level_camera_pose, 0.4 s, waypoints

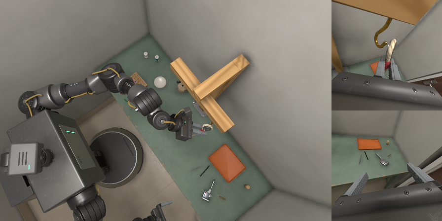R 47 1180 -324, 85 50 18, 41 -41 -81, 110. L 153 843 85, 87 45 -17, -5 -27 -96, 12. Base. Camera 1410, 0 98 20, 100 0 0
R512795169585550518541459419110 L538711271587545483495473404012 B500500500

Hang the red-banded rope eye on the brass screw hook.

L542712273591533474489460409000
